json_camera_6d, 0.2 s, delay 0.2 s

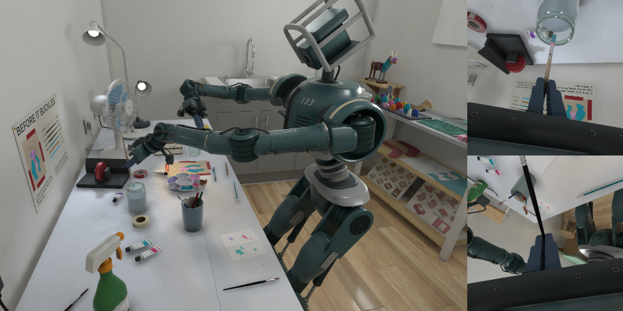R -131 -106 1210, 30 88 -38, 47 21 86, 3. L -377 31 1095, -72 52 46, -28 40 -87, 7. Base. Camera 685, 3 -91 -42
{"right": {"position": [-0.131, -0.106, 1.210], "rotation": [-0.833, 0.432, 0.345, 0.466, 0.213, 0.859], "gripper": 0.003}, "left": {"position": [-0.377, 0.031, 1.095], "rotation": [0.635, 0.760, 0.141, -0.280, 0.396, -0.874], "gripper": 0.007}, "base": [0.000, 0.000, 0.000]}

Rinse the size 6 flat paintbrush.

{"right": {"position": [-0.131, -0.106, 1.210], "rotation": [-0.833, 0.432, 0.346, 0.467, 0.213, 0.858], "gripper": 0.000}, "left": {"position": [-0.375, 0.080, 1.116], "rotation": [0.636, 0.759, 0.141, -0.280, 0.396, -0.875], "gripper": 0.000}, "base": [0.000, 0.000, 0.000]}
